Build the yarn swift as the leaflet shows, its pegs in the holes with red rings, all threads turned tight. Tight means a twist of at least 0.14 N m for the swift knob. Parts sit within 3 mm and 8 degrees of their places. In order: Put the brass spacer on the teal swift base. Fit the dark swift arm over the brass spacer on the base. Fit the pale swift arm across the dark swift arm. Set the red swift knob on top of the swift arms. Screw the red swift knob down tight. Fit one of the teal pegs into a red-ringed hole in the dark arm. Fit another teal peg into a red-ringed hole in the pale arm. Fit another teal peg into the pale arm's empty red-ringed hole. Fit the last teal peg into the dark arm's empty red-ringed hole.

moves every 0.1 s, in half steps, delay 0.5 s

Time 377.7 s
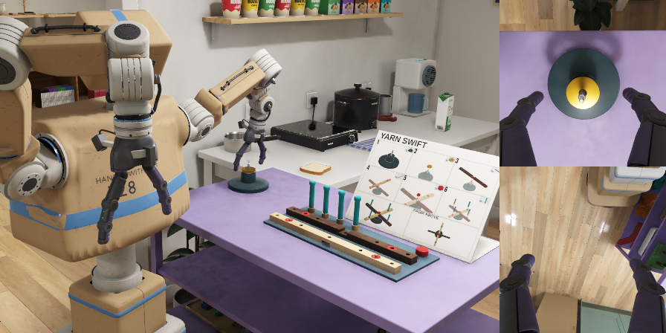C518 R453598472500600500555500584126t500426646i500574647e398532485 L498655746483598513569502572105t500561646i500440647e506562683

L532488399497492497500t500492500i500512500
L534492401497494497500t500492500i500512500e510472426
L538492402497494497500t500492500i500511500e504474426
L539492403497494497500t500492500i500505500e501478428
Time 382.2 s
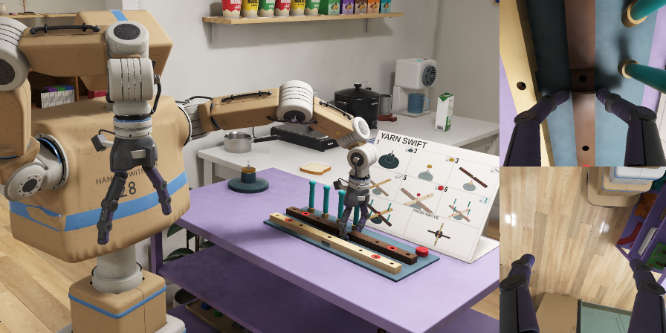C518 R453598472500600500555500584126t500426646i500574647e398532485 L573673632495600506574499567033t500526645i500476646e526576617

L498494499t500478491i500532484
L498484499t500477491i500533484
L498472501
L496462501
L496458501
L498456499
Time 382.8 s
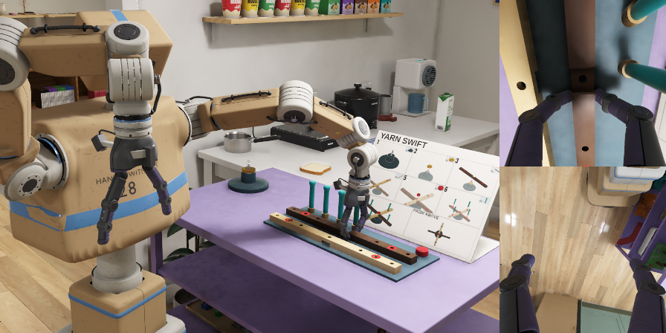C518 R453598472500600500555500584126t500426646i500574647e398532485 L573673632495600506574499567024t500521645i500481645e526576617

L498462499
L498476499
hold
hold
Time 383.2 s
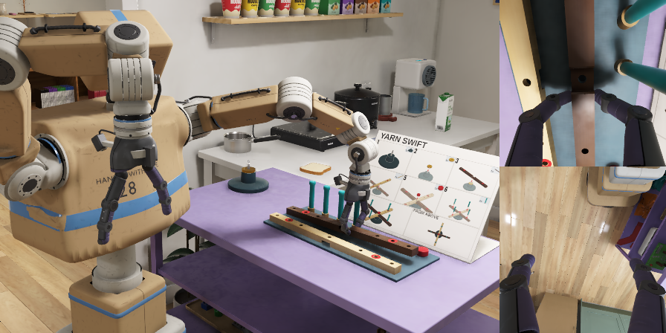C518 R453598472500600500555500584126t500426646i500574647e398532485 L573668633495600506574499567024t500521645i500481645e525571617

hold
L487460503500508500500
L478424504500516500500
L462404510500522500500
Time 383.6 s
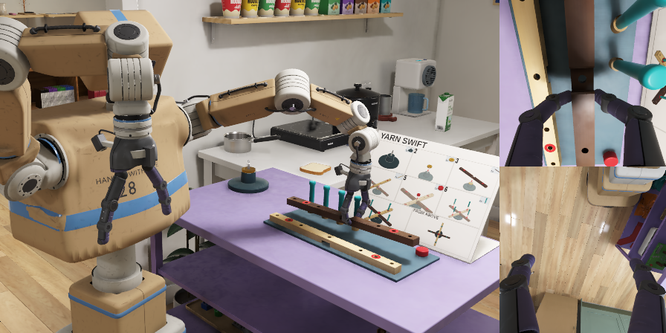C518 R453598472500600500555500584126t500426646i500574647e398532485 L573662632495600506574499567024t500521645i500481645e524568618

L448404517502522501500
L435408524501520502500
L428414528501518502500
L424422535501518502500
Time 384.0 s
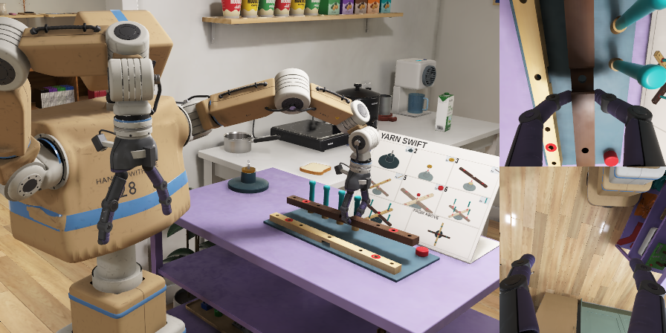C518 R453598472500600500555500584126t500426646i500574647e398532485 L572655633496600506578499563024t500521645i500481645e521563616

L420426542501516502500
L418434548501512502500
L416442556501512502500
L416450562501510502500
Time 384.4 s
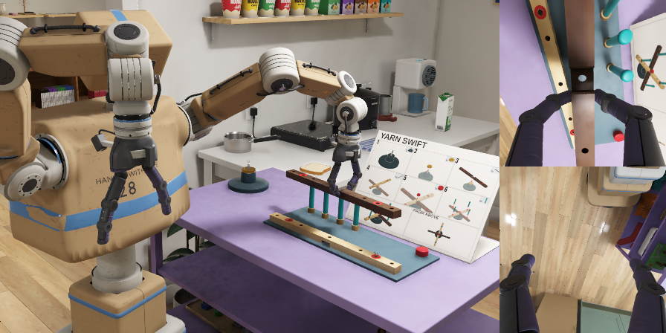C518 R453598472500600500555500584126t500426646i500574647e398532485 L560636637497600507586499551024t500521645i500481645e511550611

L417456566501508504500
L419462573
L422470578501504502500
L424480585
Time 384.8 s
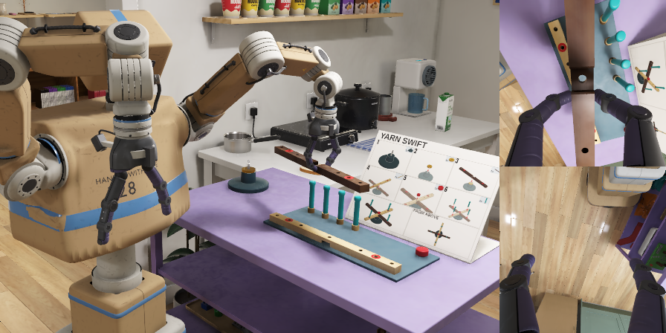C518 R453598472500600500555500584126t500426646i500574647e398532485 L543622647498600508591498542024t500521645i500481645e501542607

L429488590
L434496596503498503500
L439502599503496503500
L445510601501494502500
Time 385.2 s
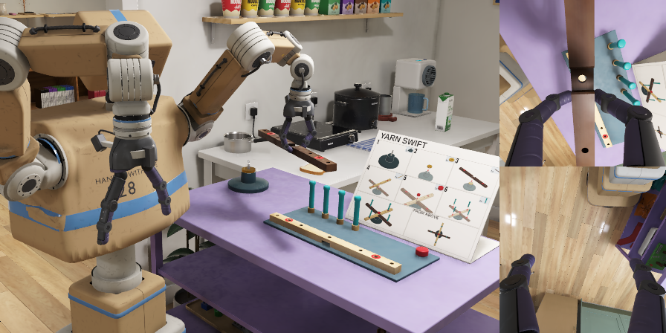C518 R453598472500600500555500584126t500426646i500574647e398532485 L527614662498600508593499538024t500521645i500481645e497538609

L451518601501492502500
L457526602503490503500
L463532604504488501500
L472536600502488501500
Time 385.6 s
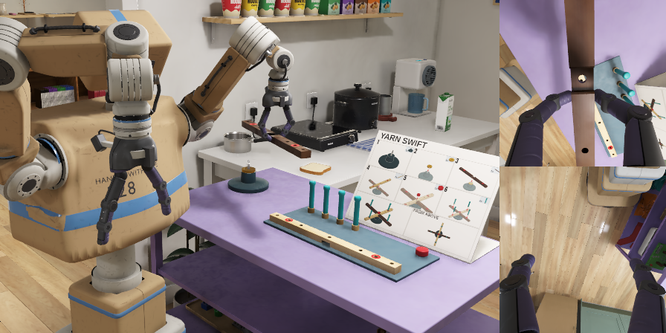C518 R453598472500600500555500584126t500426646i500574647e398532485 L513614681497600508592499538024t500521645i500481645e501536621

L476540601502486501500
L480548600504484501500
L487552598504482501500
L493556593504480499500
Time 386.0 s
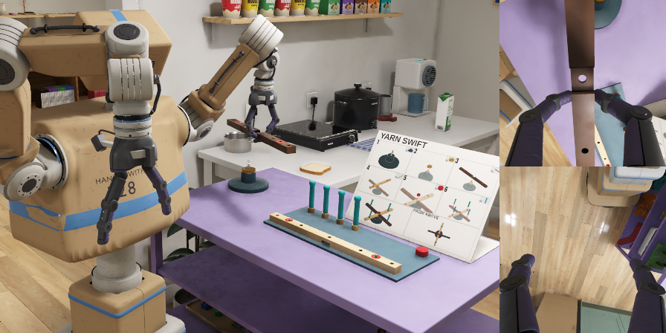C518 R453598472500600500555500584126t500426646i500574647e398532485 L505618700496600508590500544024t500521645i500481645e505537641

L498560591504478499500
L502556575502478499500e496556576
L504552561502482499500e504560561
L501542540502486499500e508550540
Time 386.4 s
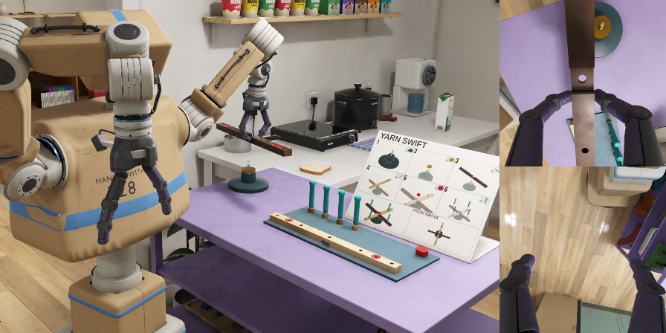C518 R453598472500600500555500584126t500426646i500574647e398532485 L501628721495600507585501553024t500521645i500481645e505543663

L499526518e508530517
L498514506502498501500e509520505
L498510501502498501500e510516503
L498510499
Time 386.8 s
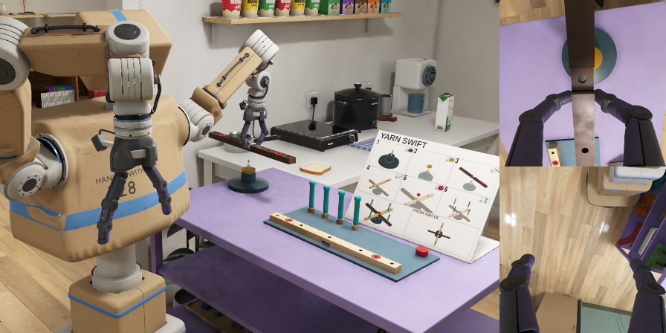C518 R453598472500600500555500584126t500426646i500574647e399532485 L501641738494600507576500565024t500521645i500481645e503554680

L496510499
hold
hold
L498496499
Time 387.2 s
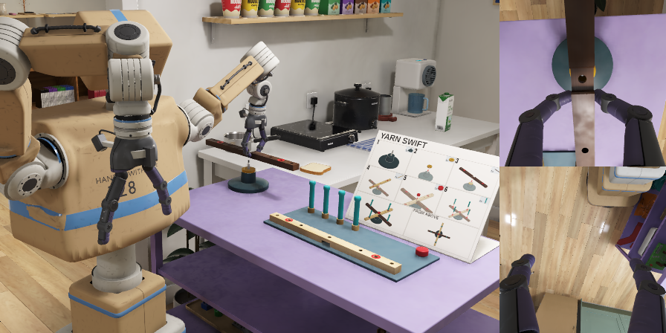C518 R453598472500600500555500584126t500426646i500574647e398532485 L501647742493599508572500569024t500521645i500481645e505559683

hold
L498498499
L498506499
L496516501
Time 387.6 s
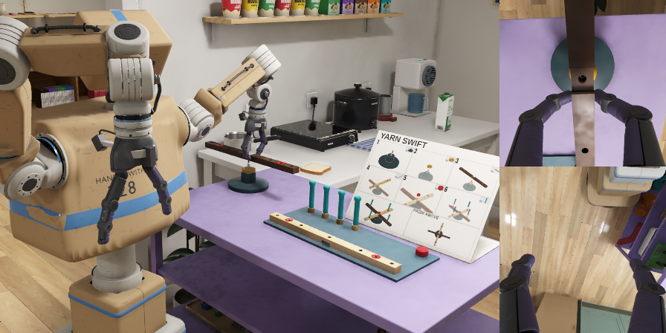C518 R453598472500600500555500584126t500426646i500574647e398532485 L501649742493599508572499569024t500521645i500481645e505560683

L496518501
L498518499
L499518498
L498520499
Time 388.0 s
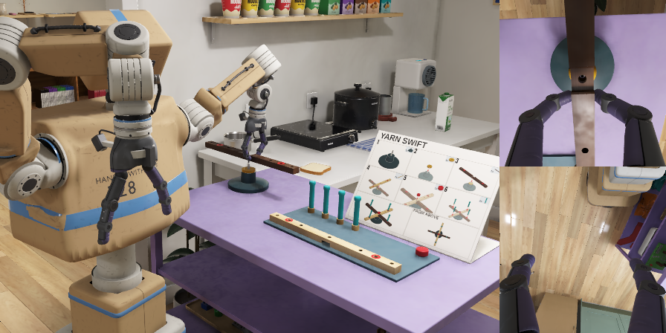C518 R453598472500600500555500584126t500426646i500574647e398532485 L501650742493599508572499569024t500521645i500481645e505560683

L498520499
L496516501
L496508499
hold
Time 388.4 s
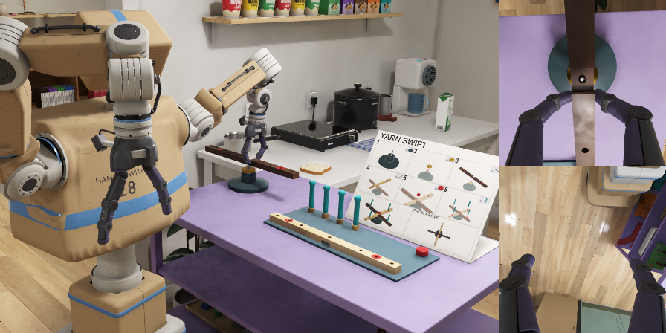C518 R453598472500600500555500584126t500426646i500574647e398532485 L501654742493599508572500569024t500521645i500481645e506563684

hold
L498498499
hold
hold
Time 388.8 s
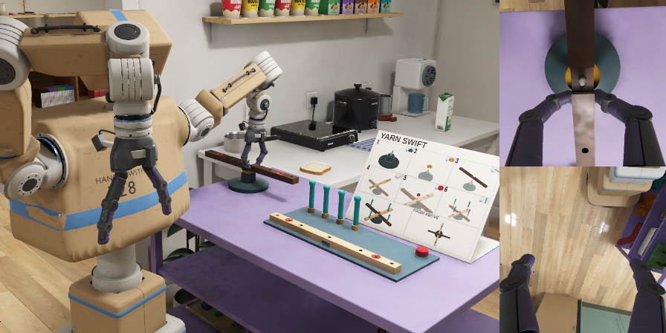C518 R453598472500600500555500584126t500426646i500574647e398532485 L501658742493599508572499569024t500521645i500481645e507565685

Lt500489496i500518493
Lt500499500i500501500
Lt500502500i500498500
Lt500504500i500496500
Lt500506500i500494500
Lt500506500i500493500
Li500495501
Lt500501501
L498482499t500500501
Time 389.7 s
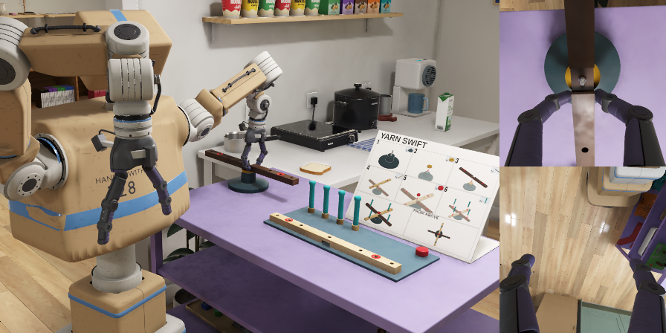C518 R453598472500600500555500584126t500426646i500574647e399532485 L501658742493599508572499569029t500523645i500478646e507565685

L501458496
L503442490t500501500i500499500
L502442486500502500500
L505450468
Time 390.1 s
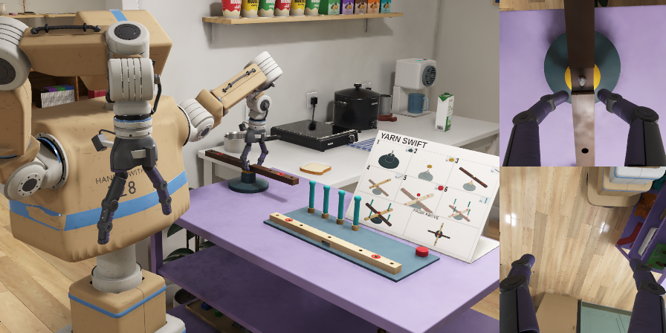C518 R453598472500600500555500584126t500426646i500574647e398532485 L501658742493599508572499569041t500529645i500471646e507565685

L513464439
L519476416500502500500
L523482403
L526488399499502502500
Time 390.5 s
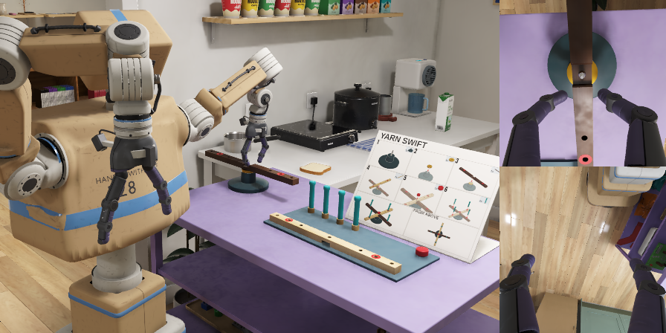C518 R453598472500600500555500584126t500426646i500574647e398532485 L502649741493599509573499569042t500529646i500471647e506560682

L530492398
L532496399498502501500
L532498399
L534498399498502499500
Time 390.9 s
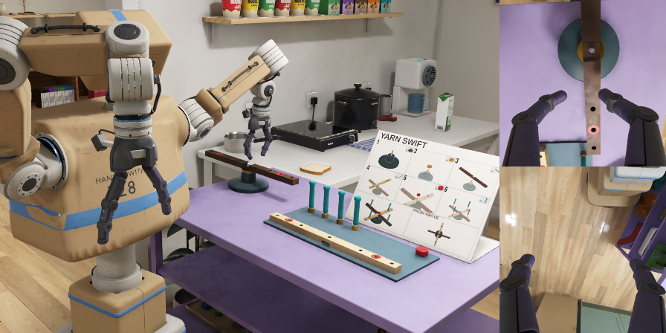C518 R453598472500600500555500584126t500426646i500574647e399532485 L506643727494599509573498568043t500530646i500470647e513554666

L536500402500502500500
L538502401
L540504401
L541504404e482500422
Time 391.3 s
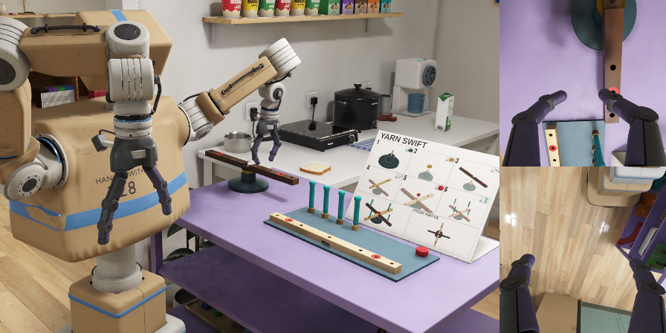C518 R453598472500600500555500584126t500426646i500574647e398532485 L514643703493599509574499567043t500530646i500470647e518552645

L543506404
L543506406
L545508407
L548510410
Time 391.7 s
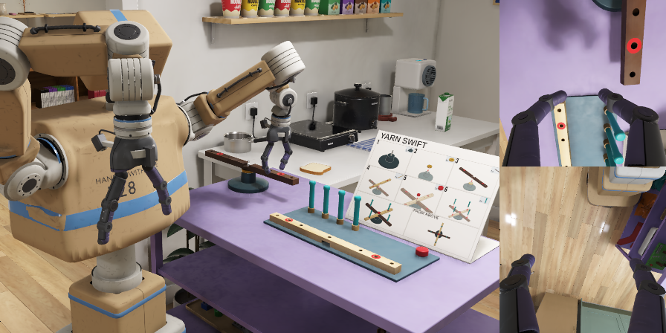C518 R453598472500600500555500584126t500426646i500574647e398532485 L521643685493599510575499566043t500530646i500470647e518553625

L550512408
L550514410496500499500
L552516411
L553518413
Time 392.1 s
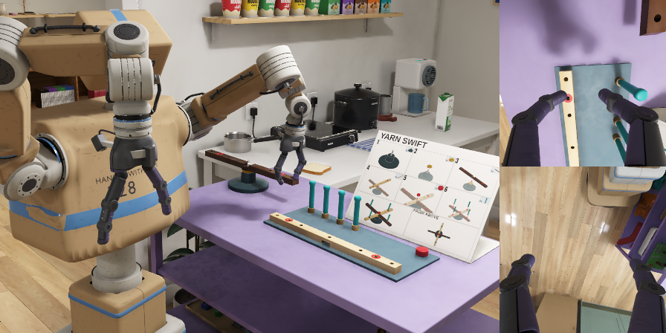C518 R453598472500600500555500584126t500426646i500574647e398532485 L531645664492599510575499566043t500530646i500470647e513554610

L555520414e502514492
L554522417
L554524424497498497500
L549528437
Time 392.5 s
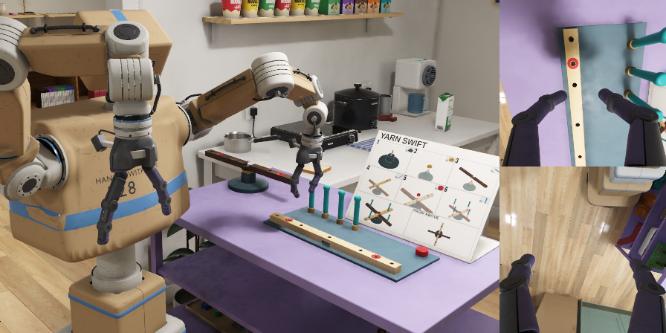C518 R453598472500600500555500584126t500426646i500574647e398532485 L543649642492599509575500566043t500530646i500470647e511557602

L536530454
L520522474
L507510491
hold
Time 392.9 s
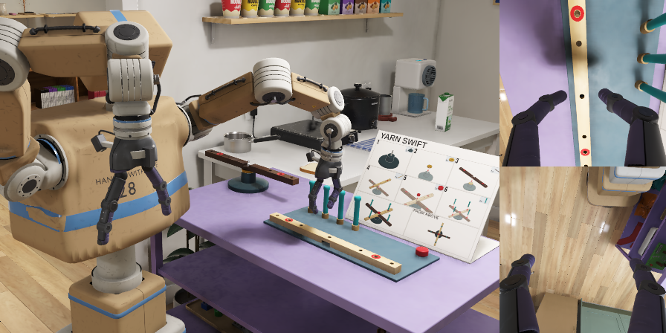C518 R453598472500600500555500584126t500426646i500574647e398532485 L554654626492599509575500566043t500530646i500470647e512561600

hold
hold
hold
hold
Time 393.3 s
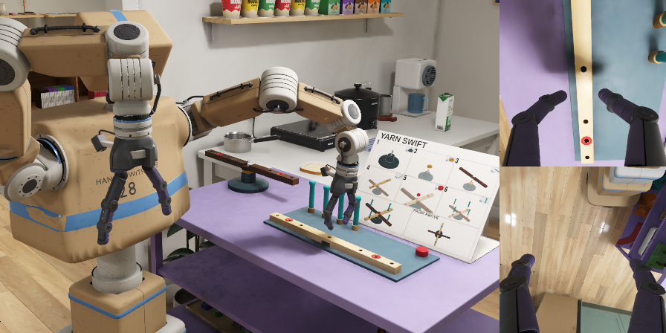C518 R453598472500600500555500584126t500426646i500574647e398532485 L561660617492599508574500567043t500530646i500470647e515566601

hold
L499498504
hold
hold
hold
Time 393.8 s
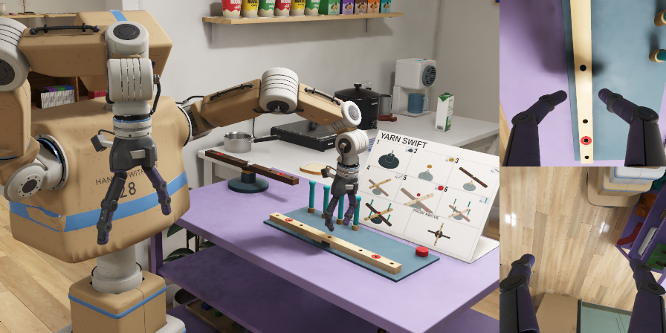C518 R453598472500600500555500584126t500426646i500574647e398532485 L561660617493599508574500567043t500530646i500470647e515565601

L496522501
L496544501
L495552503500498500500
L495546505
L495534505
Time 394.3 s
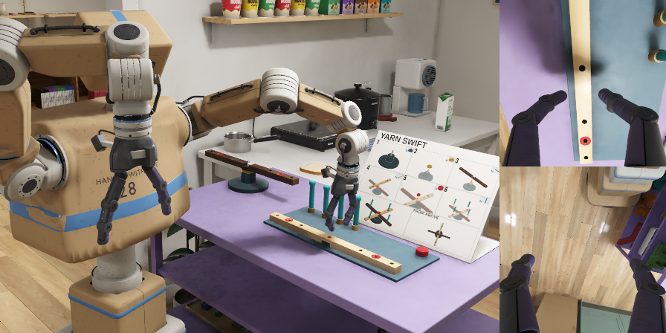C518 R453598472500600500555500584126t500426646i500574647e398532485 L561660618493599508574500567043t500530646i500470647e515566602

L495522503
L496510501
hold
hold
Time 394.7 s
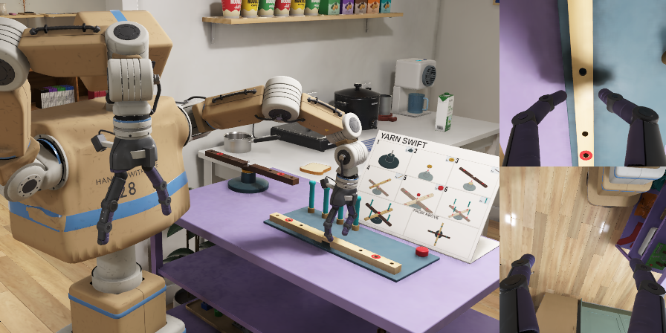C518 R453598472500600500555500584126t500426646i500574647e398532485 L560671618492599508574500567043t500530646i500470647e518572601

Lt500494500i500506500
Lt500498499i500503499
Lt500490497i500515496
Lt500495500i500505500
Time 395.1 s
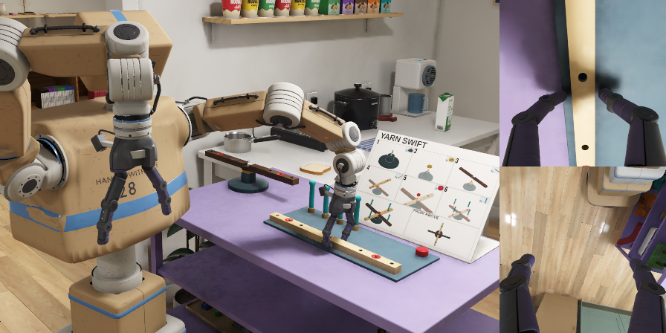C518 R453598472500600500555500584126t500426646i500574647e398532485 L560673618493599508574500567043t500530646i500470647e518574600

Lt500497501
Lt500498500i500504500
Lt500489496i500520493
Lt500480491i500531485
L498496501t500479491i500532484
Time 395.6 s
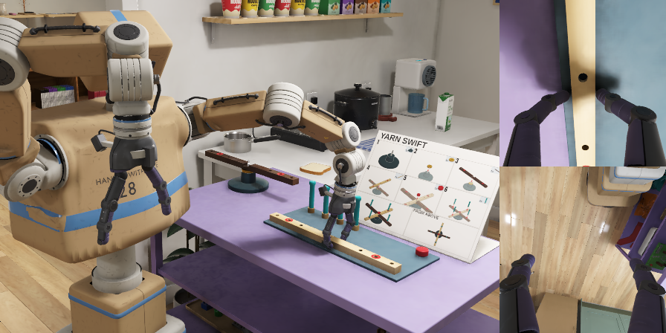C518 R453598472500600500555500584126t500426646i500574647e398532485 L560673618493599508574500567027t500523645i500479645e518574600

L498484501t500476490i500533484
L498472499
L498462499
L498458501i500533483
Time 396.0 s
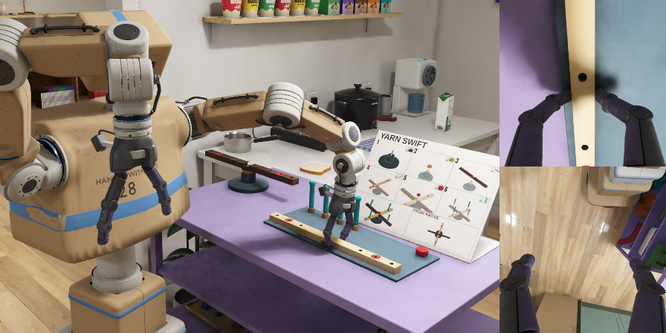C518 R453598472500600500555500584126t500426646i500574647e398532485 L560673618493599508574500567024t500522645i500481645e518574600

L498458501
L498462501
L498478501
hold
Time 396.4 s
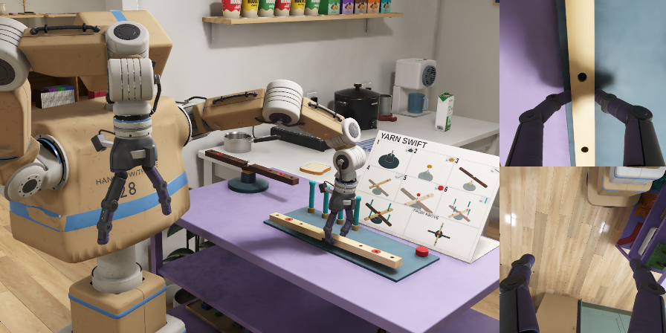C518 R453598472500600500555500584126t500426646i500574647e398532485 L560669618493599508574500567024t500521645i500481646e517571600

hold
L487476523500510500500
L474454547500520500500
L462446568500526500500
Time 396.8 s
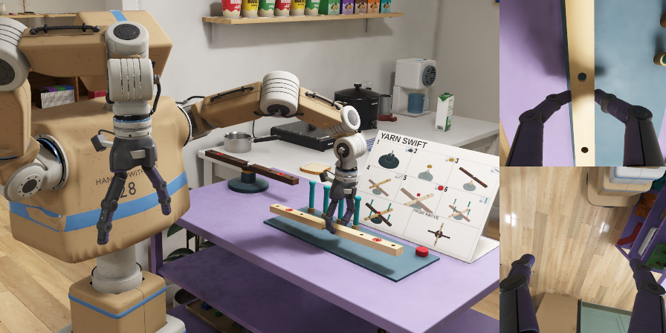C518 R453598472500600500555500584126t500426646i500574647e398532485 L560662618493599508574500567024t500521645i500481646e515567601

L456450583502530501500
L452456590502532501500
L451462592502532501500
L449466594502532501500e501482517
